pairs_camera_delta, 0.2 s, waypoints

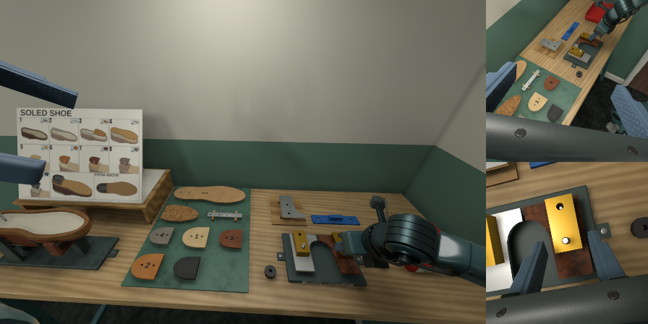R 279 224 488, 3 48 88, 100 2 -5, 48. L -188 -35 179, 72 25 65, 35 68 -64, 110. Base. Camera 532, 0 -84 -54

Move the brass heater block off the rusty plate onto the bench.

R: position x=-1 y=+3 z=+1 rotation rx=-0.2 ry=-0.1 rz=+0.1 | L: position x=+0 y=+0 z=+0 | base forward=+0 left=+0 turn_left=+0.0
